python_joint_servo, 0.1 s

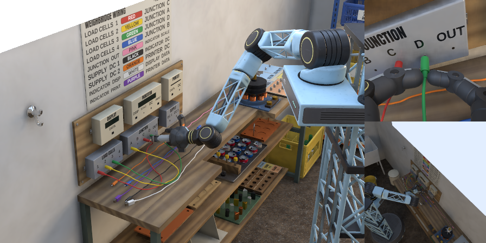R joints 75 102 38 106 -31 -72 63, 673 -345 887, 86 -44 -27, -51 -78 -36, 5, tips 0 -15 159, 30 102 174, 0 13 161, -30 106 171. Torso joints 797. Base. Camera 537 1766 2041, 1 -89 -45, -100 -1 1
arm.servo_j([1.302, 1.789, 0.655, 1.856, -0.536, -1.250, 1.098])
arm.gripper.move(0.005)
arm.move_thumb(0.000, -0.015, 0.159)
arm.move_index(0.030, 0.102, 0.174)
arm.move_middle(0.000, 0.013, 0.161)
arm.move_ring(-0.030, 0.106, 0.171)
torso.move(0.797)
base.move(0.000, 0.000, 0.000)

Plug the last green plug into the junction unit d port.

arm.servo_j([1.301, 1.784, 0.659, 1.851, -0.531, -1.241, 1.101])
arm.gripper.move(0.000)
arm.move_thumb(0.000, 0.007, 0.143)
arm.move_index(0.030, 0.107, 0.170)
arm.move_middle(0.000, -0.021, 0.135)
arm.move_ring(-0.030, 0.100, 0.174)
